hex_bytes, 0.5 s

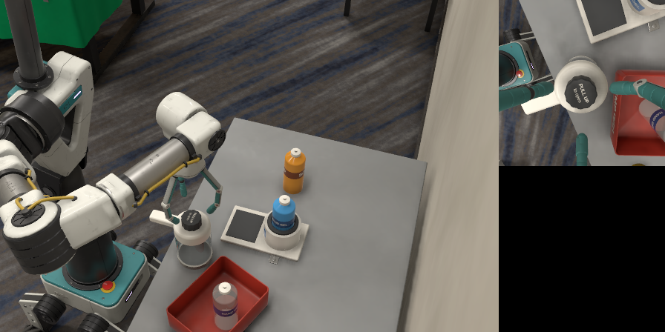R -129 1125 885, 0 100 0, 36 0 -93, 78, tips 0 -45 199, 39 22 199, -39 23 199. Camera 1324, 1 74 67, 100 -1 0

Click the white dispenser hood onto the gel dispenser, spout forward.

80B7E1A338097FF81DB4B8008B880775D7A78008A479E800
